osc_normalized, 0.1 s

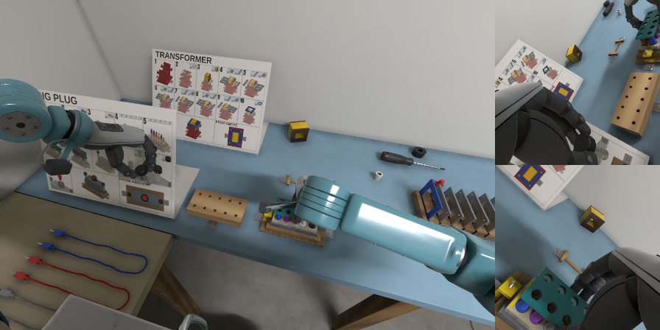R 440 -25 86, 0 1 -100, 100 -1 0, 44, tips 15 16 125, 21 74 126, 4 75 125. L 378 335 198, 0 0 -100, -87 50 0, 18, tips 15 -29 124, 24 -62 125, 6 -61 125. Base. Head 15 48. Camera 120 21 577, 65 17 -74, 26 -97 0

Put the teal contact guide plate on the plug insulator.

[0.001, 0.001, -0.025, 0.000, 0.000, 0.000, 0.40, 0.000, 0.000, 0.000, 0.000, 0.000, 0.000, 0.000, 0.000, 0.000, 0.000, 0.000, 0.000, 0.000, 0.000, 0.000, 0.93, 0.000, 0.000, 0.000, 0.000, 0.000, 0.000, 0.000, 0.000, 0.000, 0.000, 0.000, 0.000, 0.000, 0.000]
